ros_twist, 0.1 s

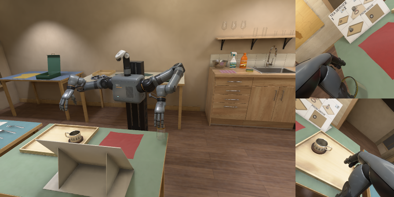R 470 -318 184, -1 -1 -100, 100 1 -1, 96, tips 17 -13 122, 29 106 123, 6 107 125, -18 107 121. L 428 403 136, 0 1 -100, -99 -15 0, 96, tips 17 13 122, 29 -104 124, 6 -107 125, -18 -107 121. Base. Camera 1426 697 704, -88 -32 -36, -33 94 -3

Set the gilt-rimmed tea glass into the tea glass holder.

right_twist: {linear: {x: 0.000, y: 0.000, z: 0.000}, angular: {x: 0.00, y: 0.00, z: 0.00}}
right_gripper: {position: 0.096}
right_thumb: {thumb_x: 0.000, thumb_y: 0.000, thumb_z: 0.000}
right_index: {index_x: 0.000, index_y: 0.000, index_z: 0.000}
right_middle: {middle_x: 0.000, middle_y: 0.000, middle_z: 0.000}
right_ring: {ring_x: 0.000, ring_y: 0.000, ring_z: 0.000}
left_twist: {linear: {x: -0.010, y: 0.056, z: 0.006}, angular: {x: 0.00, y: 0.00, z: 0.00}}
left_gripper: {position: 0.096}
left_thumb: {thumb_x: 0.000, thumb_y: 0.000, thumb_z: 0.000}
left_index: {index_x: 0.000, index_y: 0.000, index_z: 0.000}
left_middle: {middle_x: 0.000, middle_y: 0.000, middle_z: 0.000}
left_ring: {ring_x: 0.000, ring_y: 0.000, ring_z: 0.000}
cmd_vel: {linear: {x: 0.000, y: 0.000}, angular: {z: 0.00}}
